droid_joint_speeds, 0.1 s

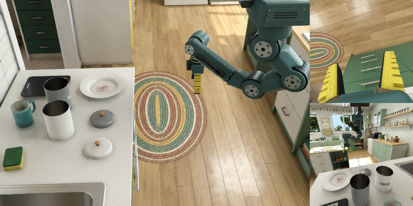R joints 33 -50 94 71 0 -115 -33, 212 -210 81, 0 0 -100, 0 100 0, 92. Torso joints 363. Base. Camera 425 1083 1002, -1 -79 -62, -100 3 -1

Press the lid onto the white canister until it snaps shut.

[0.00, 0.00, 0.00, 0.00, 0.00, 0.00, 0.00, 0.00, 0.000, 0.290, 0.000, 0.00]
